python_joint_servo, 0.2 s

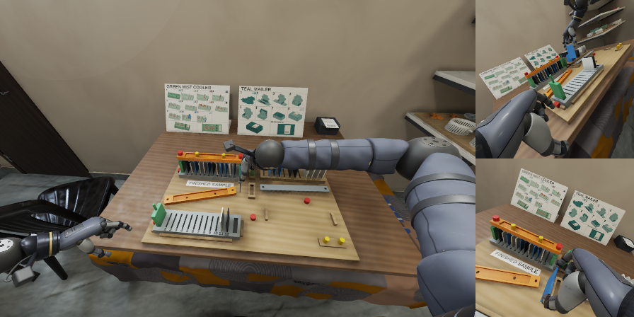R joints 87 43 -97 114 45 -68 103, 563 -106 980, 8 30 -95, 97 -26 0, 34, tips 15 12 124, 15 78 125, 7 44 63, -11 42 56, -22 42 51. L joints 3 78 -28 101 137 -39 -66, 436 315 882, 2 -43 -90, -69 65 -32, 47, tips 15 -4 124, 15 -88 126, 6 -43 74, -10 -40 66, -22 -39 59. Torso joints 717. Base. Head -10 41. Camera 133 -15 1436, 74 -13 -66, -18 -98 0
right.servo_j([1.515, 0.752, -1.686, 1.986, 0.786, -1.179, 1.796])
right.gripper.move(0.034)
right.move_thumb(0.015, 0.012, 0.124)
right.move_index(0.015, 0.078, 0.125)
right.move_middle(0.007, 0.044, 0.063)
right.move_ring(-0.011, 0.042, 0.056)
right.move_little(-0.022, 0.042, 0.051)
left.servo_j([0.054, 1.355, -0.490, 1.762, 2.398, -0.673, -1.144])
left.gripper.move(0.047)
left.move_thumb(0.015, -0.004, 0.124)
left.move_index(0.015, -0.088, 0.126)
left.move_middle(0.006, -0.043, 0.074)
left.move_ring(-0.010, -0.040, 0.066)
left.move_little(-0.022, -0.039, 0.059)
torso.move(0.717)
base.move(0.000, 0.000, 0.000)
head.move(-0.178, 0.721)

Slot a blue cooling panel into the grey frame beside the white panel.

right.servo_j([1.513, 0.632, -1.662, 2.031, 0.775, -1.307, 1.905])
right.gripper.move(0.019)
right.move_thumb(0.015, 0.024, 0.123)
right.move_index(0.016, 0.066, 0.124)
right.move_little(-0.022, 0.042, 0.050)
left.servo_j([0.053, 1.344, -0.494, 1.753, 2.393, -0.674, -1.151])
left.move_index(0.015, -0.089, 0.125)
left.move_middle(0.006, -0.044, 0.073)
left.move_little(-0.021, -0.039, 0.059)
torso.move(0.722)
